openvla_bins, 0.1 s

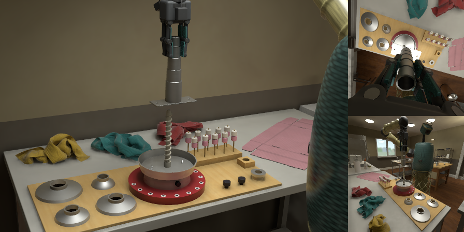R 2 -198 1339, -2 95 32, 89 -13 43, 33. Base. Camera 715, 3 -94 -33

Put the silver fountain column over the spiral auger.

125 130 127 128 128 129 46 128 128 128
